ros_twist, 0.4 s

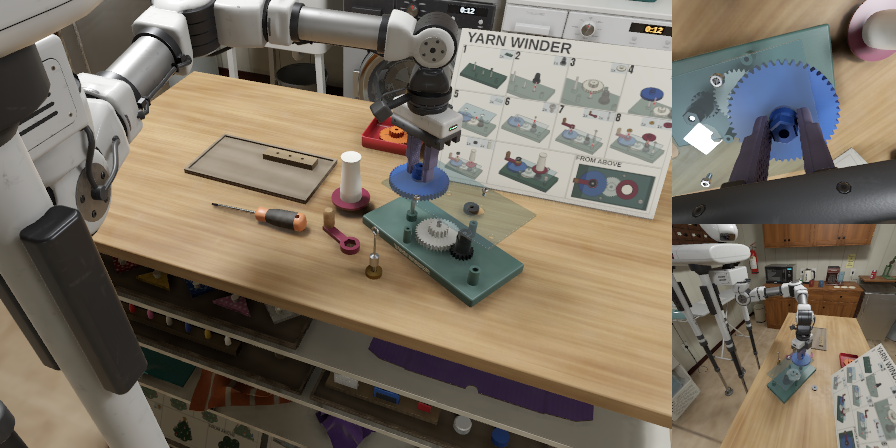R 692 -295 954, 0 0 -100, 50 87 0, 25. Base. Camera -60 -451 1470, 71 29 -64, 37 -93 -1

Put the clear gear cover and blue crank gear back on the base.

twist: {linear: {x: 0.006, y: 0.012, z: -0.009}, angular: {x: 0.00, y: 0.00, z: -0.02}}
gripper: {position: 0.015}
cmd_vel: {linear: {x: 0.000, y: 0.000}, angular: {z: 0.000}}
